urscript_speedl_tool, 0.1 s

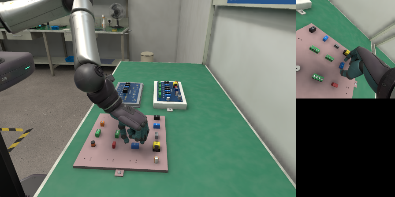R -36 389 487, 0 100 0, 100 0 -6, 19, tips 15 23 125, 15 71 125, 6 43 74, -10 40 66, -21 39 60. Base. Camera 422, 1 45 89, 100 -2 0

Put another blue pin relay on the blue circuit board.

speedl(in_tool([0.001, 0.000, 0.022, 0.00, 0.00, 0.00]), a=5)
rq_move(224)
set_thumb([0.001, 0.012, 0.000])
set_index([0.000, 0.000, 0.000])
set_middle([0.000, 0.000, 0.000])
set_ring([0.000, 0.000, 0.000])
set_little([0.000, 0.000, 0.000])
set_base([0.000, 0.000, 0.00])
